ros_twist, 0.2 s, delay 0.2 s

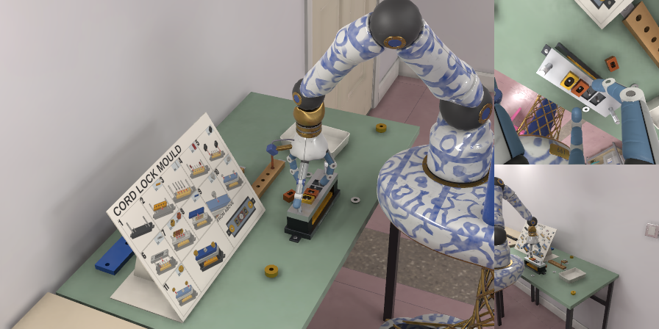R 385 117 113, 1 -1 -100, 18 -98 1, 111, tips 0 -118 121, 31 17 147, -31 18 147. Base. Camera -223 1465 1209, 41 -71 -57, -88 -47 -5

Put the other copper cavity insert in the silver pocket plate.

twist: {linear: {x: 0.045, y: -0.023, z: 0.035}, angular: {x: 0.01, y: -0.01, z: 1.84}}
gripper: {position: 0.111}
thumb: {thumb_x: 0.000, thumb_y: 0.000, thumb_z: 0.000}
index: {index_x: 0.000, index_y: 0.000, index_z: 0.000}
middle: {middle_x: 0.000, middle_y: 0.000, middle_z: 0.000}
cmd_vel: {linear: {x: 0.000, y: 0.000}, angular: {z: 0.00}}
